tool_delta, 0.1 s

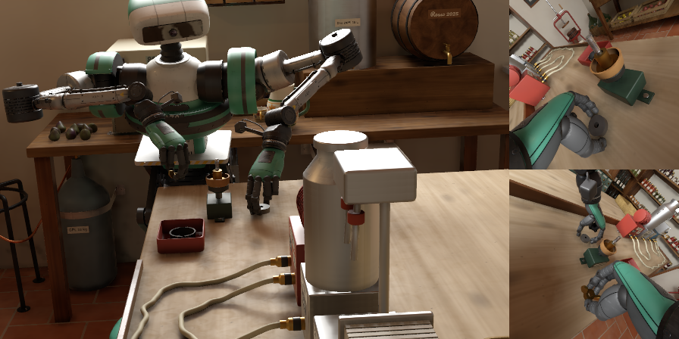R -221 567 1856, 0 100 1, 70 1 -72, 13, tips 16 30 124, 24 59 126, 7 56 125, -10 43 56, -22 42 51. L -9 624 1755, 0 100 0, 39 0 92, 49, tips 15 -15 124, 24 -78 126, 7 -79 126, -10 -40 66, -21 -39 60. Base. Camera 640, -1 29 96, 100 4 0

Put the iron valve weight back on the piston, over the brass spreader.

R500500500500500500487t502508498i498493498m500500500r500500500l501499501 L500499500500500500495t500496500i500504500m500503500r500500500l500500500 B500500500
